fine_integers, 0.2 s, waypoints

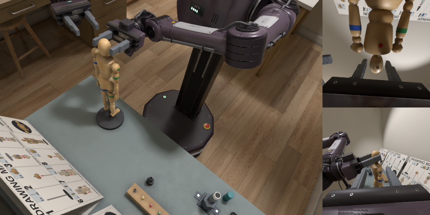R 513 -205 359, 28 96 0, 96 -28 0, 50. L 541 -98 373, 98 9 19, -10 100 1, 48. Base. Camera 886 287 827, -52 -26 -81, -60 79 13
51325,-20452,35920,-14108,-10590,-14183,5033,54056,-9829,37324,-567,13755,892,4847,0,0,0

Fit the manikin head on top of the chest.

51316,-20433,35920,-14105,-10587,-14184,5033,54081,-9868,39439,-563,13764,894,4847,-1,-4,0
